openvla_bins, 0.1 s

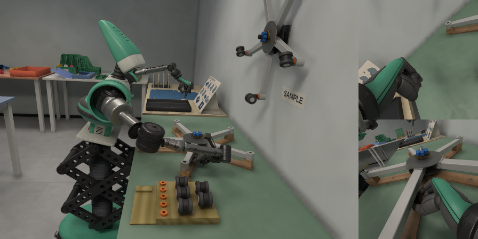R 63 203 1213, -77 51 38, 26 -29 92, 9, tips 16 29 125, 15 61 126, 6 44 74, -10 40 66, -21 39 59. L 42 -167 1756, -6 95 31, -100 -6 0, 0, tips 21 -44 80, 18 -48 125, 6 -44 74, -10 -40 66, -22 -39 60. Base. Camera 590, 6 -95 -31

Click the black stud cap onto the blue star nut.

128 128 128 128 128 128 0 128 130 127 128 128 128 128 128 128 128 128 128 129 128 128 128 128 128 128 128 128 0 128 128 128 128 128 128 128 128 128 128 128 128 128 128 128 128 128 128
